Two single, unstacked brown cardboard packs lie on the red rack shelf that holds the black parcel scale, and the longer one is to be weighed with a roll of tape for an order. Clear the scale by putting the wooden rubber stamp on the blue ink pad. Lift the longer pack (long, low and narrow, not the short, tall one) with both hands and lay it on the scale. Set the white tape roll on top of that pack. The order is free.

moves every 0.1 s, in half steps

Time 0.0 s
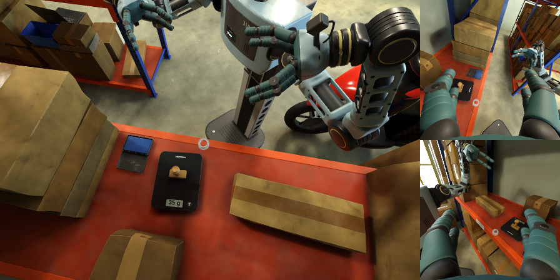C567 R460605383566517427426499433112t519434631i519566631m481566631r481434631e447651470 L527577324409539512502477597112t519566631i519434631m481434631r481566631e606626311

R501500504 L501500504t500499500i500501500m500501500r500499500
L493514498499498502500t500488500i500512500m500512500r500488500
L478538490500494508500t500488500i500512500m500512500r500488500
L461566480500490513500t500489500i500511500m500511500r500489500
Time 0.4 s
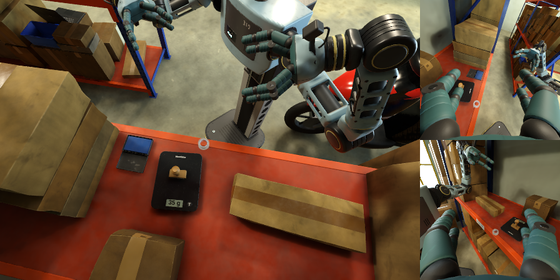C567 R460605383566517427426499433112t519434631i519566631m481566631r481434631e447651470 L525581323408537510501477597095t519555631i519444631m481444631r481556631e604629311

L446590472498486515500t500489500i500511500m500511500r500489500
L436606466498482513500t500489500i500511500m500511500r500489500
L434612465498480509500t500489500i500511500m500511500r500489500
L434612465499478504500t500489500i500511500m500511500r500489500
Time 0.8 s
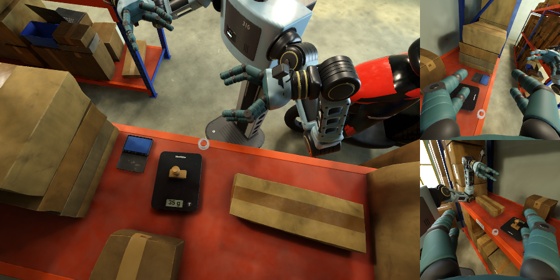C567 R460605383566517427426499433112t519434631i519566631m481566631r481434631e447651470 L514597316405531501494477597070t519542631i519456631m481456631r481544631e596649313

L434612467498478499500t500496500i500509500m500509500r500491500
L432612466498478492500t500496500i500504500m500504500r500496500
L432612466498478486500t500499500i500500499m500500499r500500499
L431612464498476480500t500490498i500513498m500513498r500487498
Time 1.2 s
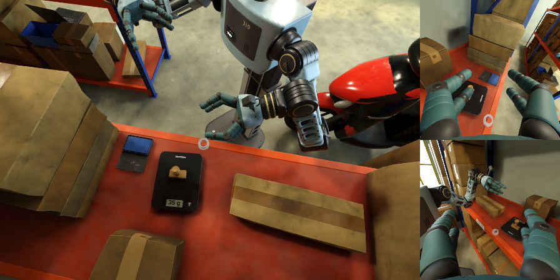C567 R460605383566517427426499433112t519434631i519566631m481566631r481434631e447651470 L503616310407534490481479596059t519537631i519462631m481462631r481538631e596660320

L431612464499474473500t500499500i500501500m500501500r500499500
L431610464499474467500t500490499i500516498m500516498r500484498
L431610464498474463500t500504500i500497500m500497500r500503500
L433606463499474461500i500496500m500496500r500504500e470444455
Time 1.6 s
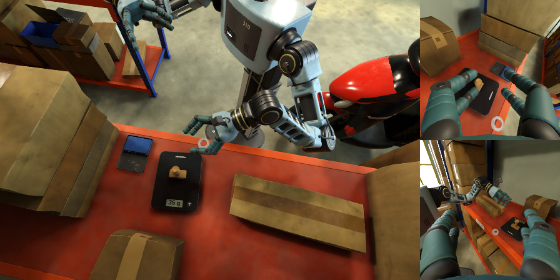C567 R460605383566517427426499433112t519434631i519566631m481566631r481434631e447651470 L492634304416550477465484592046t519532631i519470630m481470630r481530630e597656318

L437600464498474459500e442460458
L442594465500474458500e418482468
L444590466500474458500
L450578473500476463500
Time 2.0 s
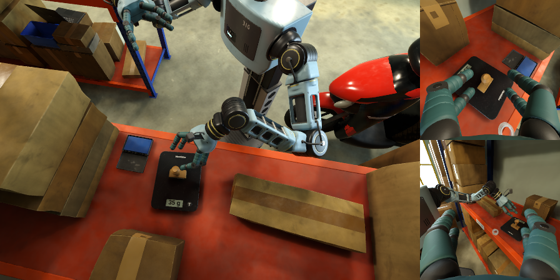C567 R460605383566517427426499433112t519434631i519566631m481566631r481434631e447651470 L482650298433567467450493586056t519536631i519464631m481464631r481535631e586652312

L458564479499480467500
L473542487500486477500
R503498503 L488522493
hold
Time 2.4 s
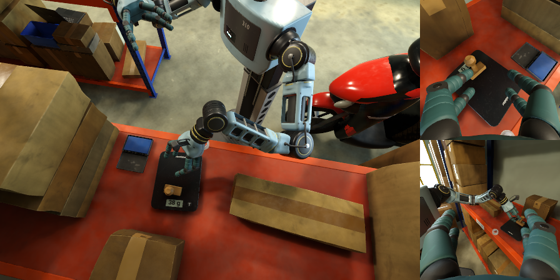C567 R460605383566517427426499433112t519434631i519566631m481566631r481434631e447651470 L477657295445574462443500582056t519536631i519464631m481464631r481536631e575653312

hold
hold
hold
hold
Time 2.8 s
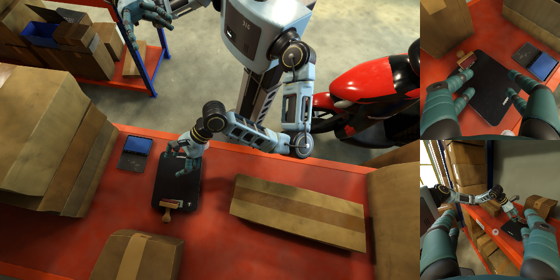C567 R460605383566517427426499433112t519434631i519566631m481566631r481434631e447651470 L478657295445575462443500582056t519536631i519464631m481464631r481536631e575653312

hold
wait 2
L497504484501492498500
L492510465503482497500
L485518442505470496500
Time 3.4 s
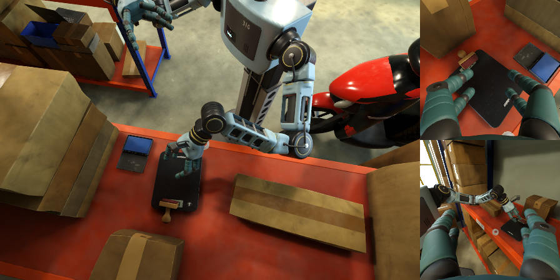C567 R460605383566517427426499433112t519434631i519566631m481566631r481434631e447651470 L477658293447575461440500580056t519536631i519464631m481464631r481536631e573653312

L479524427507460496500
L477526419507456494500
L476526417507454494500
L478526417507454494500e437476499
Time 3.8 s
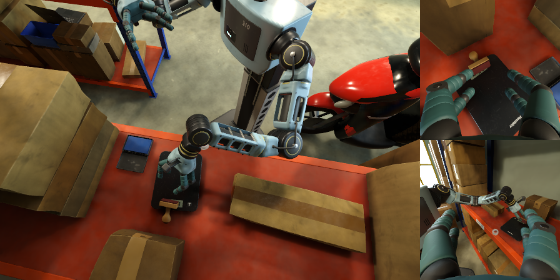C567 R460605383566517427426499433112t519434631i519566631m481566631r481434631e447651470 L473662280459579454424499565056t519536631i519464631m481464631r481536631e565652312

L478528417507454496500e439464497
L477528415507454496500e436452496
L477526413507454496500e431444499
L477526413507454494500e424436505
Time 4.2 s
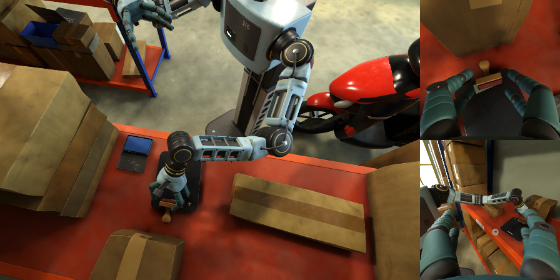C567 R460605383566517427426499433112t519434631i519566631m481566631r481434631e447651470 L470668266475582449410499543056t519536631i519464631m481464631r481536631e555646312

L477524415505456494500e414430512
L481520428505462496500e421436521
L488512443503470497500e426442526
L494504466
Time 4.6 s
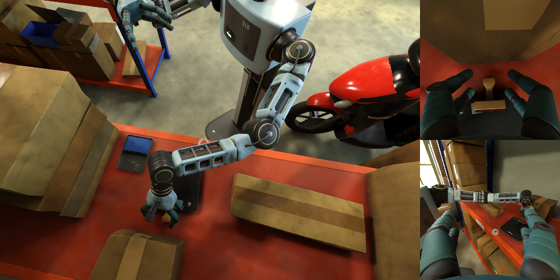C567 R460605383566517427426499433112t519434631i519566631m481566631r481434631e447651470 L466672254489585449402500522056t519536631i519464631m481464631r481536631e542635314

L499500484
L503498495498496501500
hold
hold
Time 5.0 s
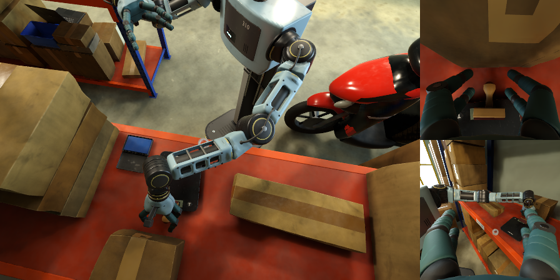C567 R460605383566517427426499433112t519434631i519566631m481566631r481434631e447651470 L466672251491585448402501518056t519536631i519464631m481464631r481536631e539633315

hold
L502522499
L503542497499502502500
L503556495
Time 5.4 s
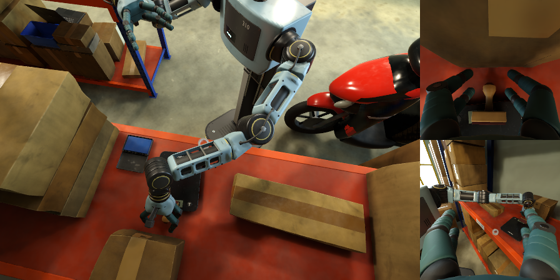C567 R460605383566517427426499433112t519434631i519566631m481566631r481434631e447651470 L466676251491585448402500518056t519536631i519464631m481464631r481536631e539634316

L503554495
L503538497
hold
hold
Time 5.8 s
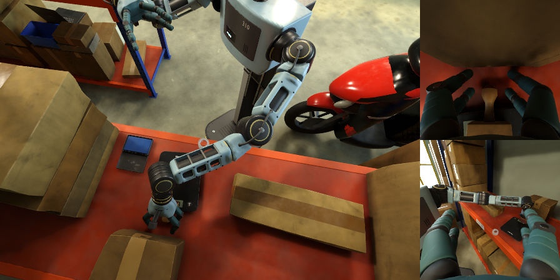C567 R460605383566517427426499433112t519434631i519566631m481566631r481434631e447651470 L466682250490585448402500519056t519536631i519464631m481464631r481536631e539636316

hold
hold
L503498503
hold
L504498505
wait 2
